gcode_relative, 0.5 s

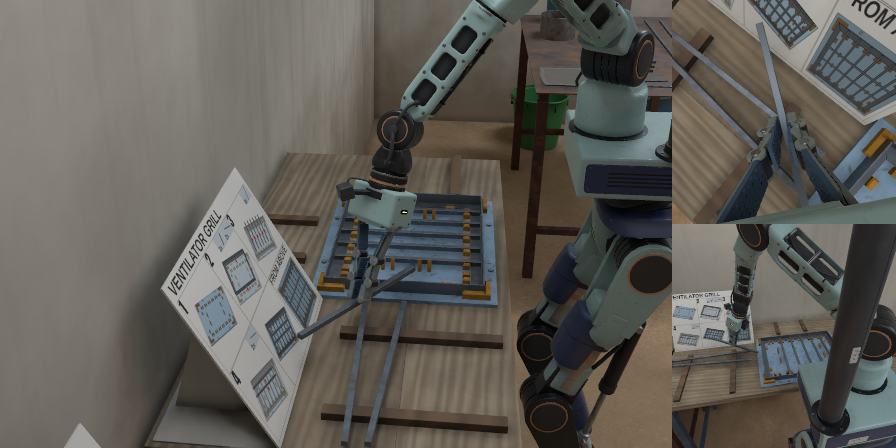R 475 392 82, 21 29 -94, 81 -59 0, 9. Base. Camera 334 1696 860, 12 -89 -45, -99 -13 -2

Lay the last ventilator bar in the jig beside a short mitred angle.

G91 G1 X-31.1 Y-60.5 Z-0.2 A-0.5 B0.2 C-20.9 S0.0
